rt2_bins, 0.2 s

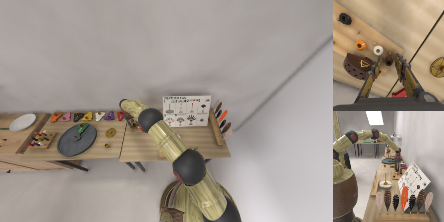R 528 600 48, 0 0 -100, -66 75 0, 43. Base. Camera 52 213 937, 61 10 -79, 17 -98 0

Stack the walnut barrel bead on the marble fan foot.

0 128 128 123 128 128 128 172 128 128 128
